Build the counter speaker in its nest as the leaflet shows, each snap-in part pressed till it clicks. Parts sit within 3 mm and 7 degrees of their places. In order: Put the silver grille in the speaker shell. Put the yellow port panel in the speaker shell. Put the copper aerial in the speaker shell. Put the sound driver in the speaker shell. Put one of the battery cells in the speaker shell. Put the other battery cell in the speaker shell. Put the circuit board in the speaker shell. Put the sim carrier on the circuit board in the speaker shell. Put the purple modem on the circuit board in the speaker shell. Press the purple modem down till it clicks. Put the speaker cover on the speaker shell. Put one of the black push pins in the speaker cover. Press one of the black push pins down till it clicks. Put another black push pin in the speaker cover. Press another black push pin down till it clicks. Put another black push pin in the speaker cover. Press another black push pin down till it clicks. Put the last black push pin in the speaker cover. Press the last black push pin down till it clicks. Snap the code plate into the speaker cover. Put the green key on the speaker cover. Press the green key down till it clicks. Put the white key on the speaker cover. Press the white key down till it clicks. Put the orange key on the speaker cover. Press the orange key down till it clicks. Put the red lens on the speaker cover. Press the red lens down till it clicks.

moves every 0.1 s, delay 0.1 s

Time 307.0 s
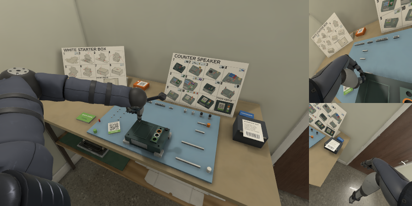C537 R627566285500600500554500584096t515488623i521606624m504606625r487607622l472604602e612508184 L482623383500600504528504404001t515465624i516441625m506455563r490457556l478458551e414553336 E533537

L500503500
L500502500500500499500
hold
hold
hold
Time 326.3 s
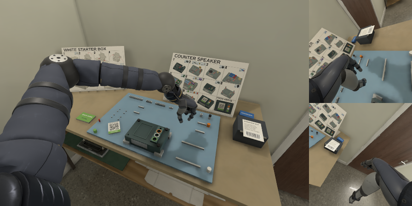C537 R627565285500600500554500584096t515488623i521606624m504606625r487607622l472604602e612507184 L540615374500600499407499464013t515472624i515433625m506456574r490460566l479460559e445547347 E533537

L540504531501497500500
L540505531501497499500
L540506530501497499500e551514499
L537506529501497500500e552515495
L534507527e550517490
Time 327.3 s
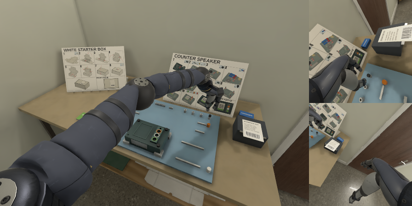C537 R627566285500600500554500584096t515488623i521606624m504606625r487607622l472604602e612507184 L575622400499600499410499456013t515472624i515433625m506456574r490460566l479460559e493564341 E533537

hold
L499501501
hold
hold
hold
hold
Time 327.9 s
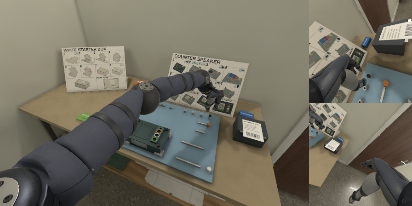C537 R627566285500600500554500584096t515488623i521606624m504606625r487607622l472604602e612507184 L575624401500600500410500456013t515472624i515433625m506456574r490460566l479460559e493565340 E533537

hold
L501506497
L503513495
L502518496
L501517499500500499500
L500513500
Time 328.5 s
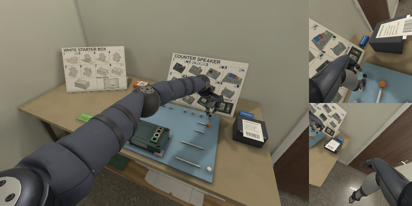C537 R627566285500600500554500584096t515488623i521606624m504606625r487607622l472604602e612507184 L576631400500600500410500456013t515472624i515433625m506456574r490460566l479460559e494569340 E533537

L500510499
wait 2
L500500500
hold
Lt500497500i500504500
Lt500496500i500505500
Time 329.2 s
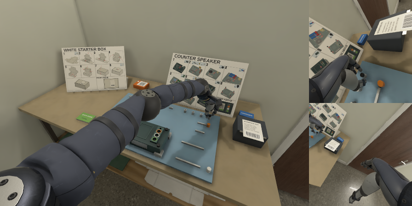C537 R627566285500600500554500584096t515488623i521606624m504606625r487607622l472604602e612508184 L576633399500600500410500456012t515472624i515433625m506456574r490460566l479460559e494571339 E533537

Lt500496500i500505500
Lt500496500i501505500
Lt500496500i501505500
Lt500496500i501505500
Lt500499500i500502500
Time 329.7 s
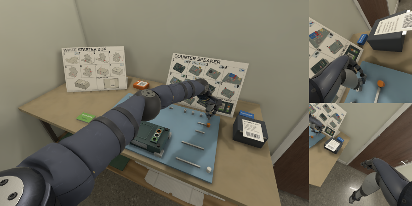C537 R627566285500600500554500584096t515488623i521606624m504606625r487607622l472604602e612508184 L576633399500600500410500456003t515467624i516440626m506456574r490460566l479460559e494571339 E533537

Lt501496499i501506498m500500499r500500499l500500499
Lt501491497i501510496m500500497r500500497l500500497
hold
Lt501489497i502510497m500500497r500500497l501500498
Lm500500497r500500497l501499498
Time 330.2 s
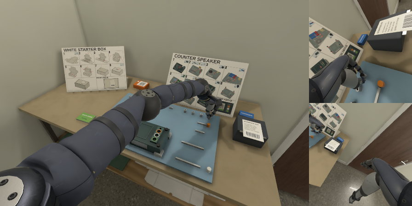C537 R627566285500600500554500584096t515488623i521606624m504606625r487607622l472604602e612507184 L576633399500600500410500456002t515466624i516442625m506456571r490460563l479460557e494571339 E533537

Lm500500497l501499498
Li501511496m500500497r500500497l500500498
L500499500t501491497m500500497l500500498
L500495500m500500497r500499497l500500498
L500490500t501492497i501509497m500500497l500499498
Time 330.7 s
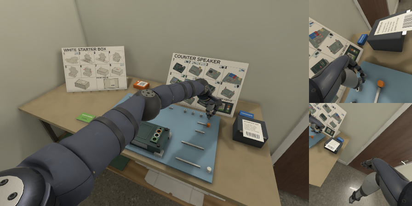C537 R627566285500600500554500584096t515488623i521606624m504606625r487607622l472604602e612507184 L576633399500600500410500456002t515466624i516442625m506456567r490460559l479460553e494570340 E533537

L499487500m500500497
L496486499m500499498r499499499l500499499
L488486496t501491498l500499499
L478486493e462478516
L466485489m500500499r500499499
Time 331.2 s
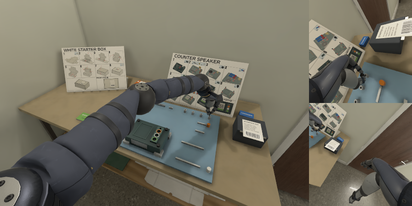C537 R627566285500600500554500584096t515488623i521606624m504606625r487607622l472604602e611508184 L572626398500600501410500456003t515466624i516442625m506455563r490458557l478458551e483563345 E533537

L458487485t501489497i501510497
L454488483r500499499
L452490482500500499500i502510497e443481504
L451492482e444483499
L451493482e446488495
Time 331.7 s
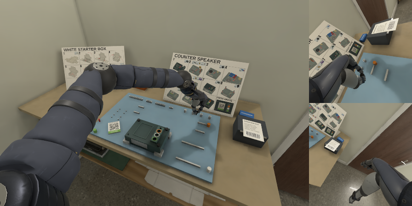C537 R627565285500600500554500584096t515488623i521606624m504606625r487607622l472604602e612507184 L549619389501600501410502455002t515466624i516442626m506455562r490457556l478458551e452551348 E533537

L451493482e448493492
L451494482e447496488
L451495482e449499485
L451495483e450503482
L450496483499500500500e450506478
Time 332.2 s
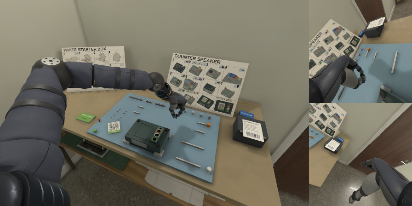C537 R627566285500600500554500584096t515488623i521606624m504606625r487607622l472604602e612507184 L522616379502600501410502455002t515466624i516442626m506455562r490457556l478458551e423549341 E533537

L450496483e451508474
L450497483500500500500e453510470
L450498483
L451499483
L452500483
